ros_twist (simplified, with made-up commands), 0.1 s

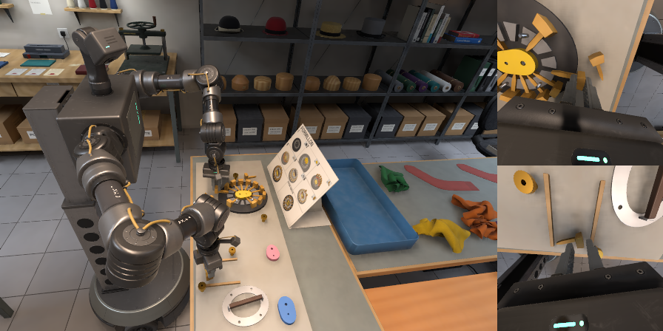R 360 -452 65, 0 0 -100, 26 -96 0, 24. L 430 -52 63, 0 1 -100, -97 25 0, 14. Base. Camera 328 -964 904, 20 77 -61, 98 -20 7

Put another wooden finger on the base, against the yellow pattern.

right_twist: {linear: {x: 0.000, y: 0.000, z: 0.000}, angular: {x: 0.00, y: 0.00, z: 0.00}}
right_gripper: {position: 0.024}
left_twist: {linear: {x: 0.028, y: -0.014, z: -0.028}, angular: {x: 0.00, y: 0.00, z: 0.00}}
left_gripper: {position: 0.008}
cmd_vel: {linear: {x: 0.000, y: 0.000}, angular: {z: 0.00}}
